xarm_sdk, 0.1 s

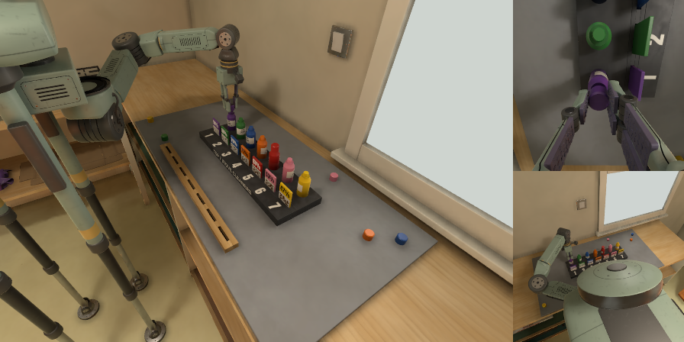R 688 74 148, 0 0 -100, -100 0 0, 24. Base. Camera 242 -784 606, 43 64 -64, 84 -54 2
arm.set_servo_cartesian([688.5, 74.4, 147.6, 179.9, 0.0, -90.1])
arm.set_gripper_position(172)
base.move(0.0, 0.0, 0.0)

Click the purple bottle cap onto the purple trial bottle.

arm.set_servo_cartesian([688.5, 74.4, 141.6, 179.9, -0.1, -90.1])
arm.set_gripper_position(105)
base.move(-0.1, -0.1, 0.0)
